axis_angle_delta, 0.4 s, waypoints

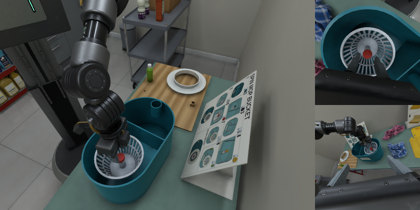R 441 -199 460, 47 69 -55, 66 -69 -30, 110. L 627 88 171, 0 0 -100, -64 77 0, 42. Base. Camera 931 16 705, -54 41 -74, 60 80 0

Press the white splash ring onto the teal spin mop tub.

right position: 0.0 0.0 0.0
left position: -0.1 0.0 0.9; rotation: 0.48 0.25 -0.84 0.2
base: 0.0 0.0 -0.1
